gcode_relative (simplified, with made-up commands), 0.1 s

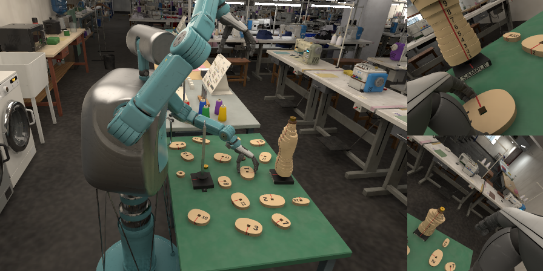R 402 77 654, 0 0 -100, 100 0 0, 96, tips 15 -12 123, 21 106 124, 4 106 125. L 529 238 17, 3 -31 -95, -100 -5 -2, 66, tips 15 -10 125, 21 -91 126, 5 -92 125. Base. Camera 314 -1037 866, -1 89 -46, 100 3 4

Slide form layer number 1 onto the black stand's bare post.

T2 G91 G1 X0.1 Y-0.2 Z11.7 A-0.1 B0.1 C-0.3 S51.4
